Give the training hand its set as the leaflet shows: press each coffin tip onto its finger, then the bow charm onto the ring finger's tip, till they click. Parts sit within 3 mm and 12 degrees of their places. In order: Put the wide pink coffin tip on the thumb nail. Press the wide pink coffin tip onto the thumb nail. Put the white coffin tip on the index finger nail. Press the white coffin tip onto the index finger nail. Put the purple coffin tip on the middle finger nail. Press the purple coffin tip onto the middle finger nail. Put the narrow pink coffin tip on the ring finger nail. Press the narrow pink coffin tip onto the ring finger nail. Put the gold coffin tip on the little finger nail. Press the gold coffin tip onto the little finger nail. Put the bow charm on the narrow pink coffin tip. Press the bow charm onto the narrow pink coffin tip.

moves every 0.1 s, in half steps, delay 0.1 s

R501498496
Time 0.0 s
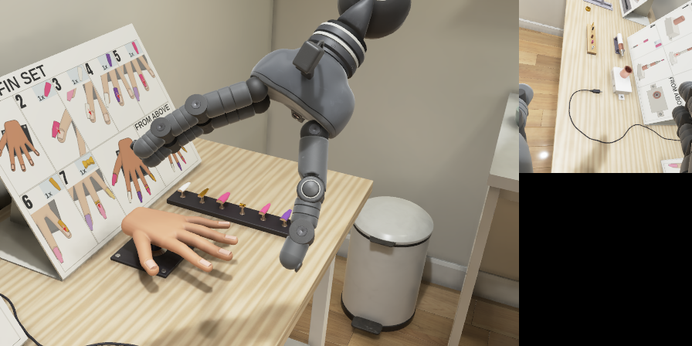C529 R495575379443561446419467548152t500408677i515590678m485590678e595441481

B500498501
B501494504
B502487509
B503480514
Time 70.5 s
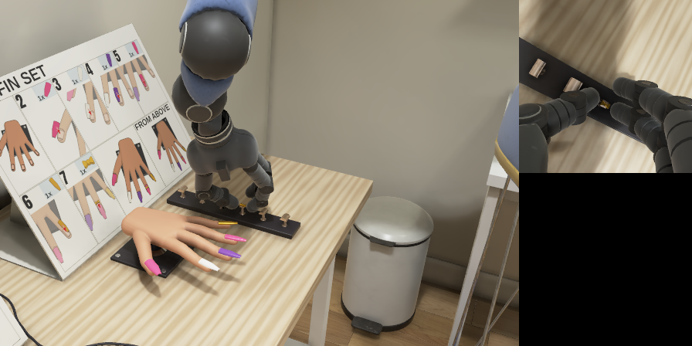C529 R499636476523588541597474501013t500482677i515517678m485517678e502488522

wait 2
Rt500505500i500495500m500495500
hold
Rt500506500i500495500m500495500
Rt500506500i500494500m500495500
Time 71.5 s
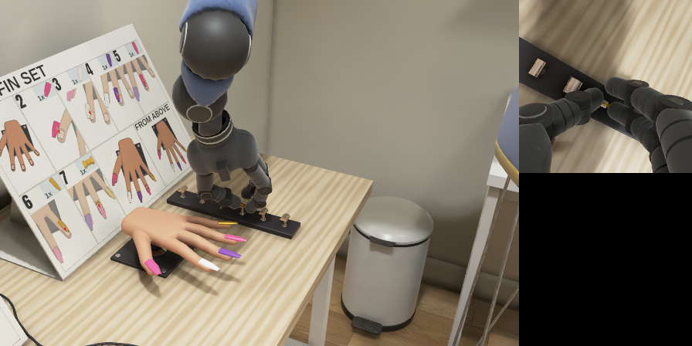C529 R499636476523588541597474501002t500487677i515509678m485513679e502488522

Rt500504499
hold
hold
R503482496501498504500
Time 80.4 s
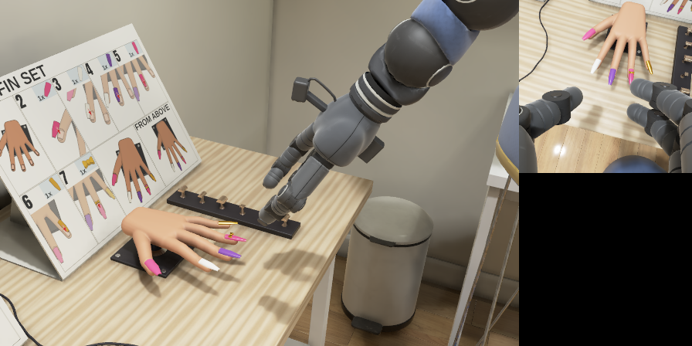C529 R512603425445582513523500597050t500463677i515536678m485536678e531450478

hold
hold
hold
hold
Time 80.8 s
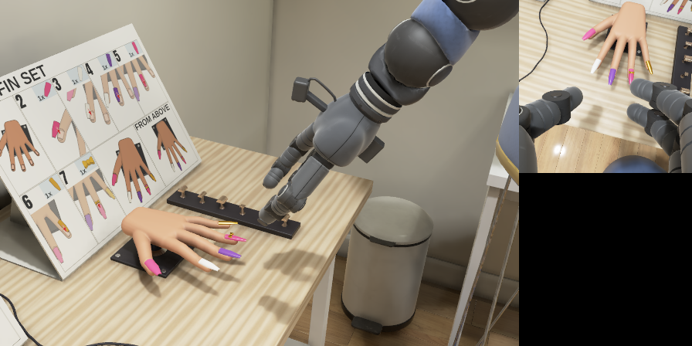C529 R512603425445582513523500597050t500463677i515536678m485536678e531450478

done
